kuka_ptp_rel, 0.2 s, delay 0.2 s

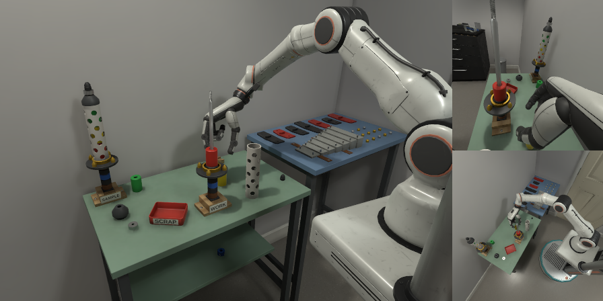R joints -4 53 68 21 85 -104, 662 213 891, -39 13 -91, 32 95 -1, 30, tips 21 31 176, 21 102 178, 9 62 105, -14 57 94, -31 56 84. Torso joints 526. Base. Camera -230 553 1330, 84 -34 -42, -38 -93 0

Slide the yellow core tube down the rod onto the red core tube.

PTP_REL {A1 0.94, A2 5.39, A3 -6.10, A4 -1.04, A5 1.32, A6 -0.66}
GRIP(30.2)
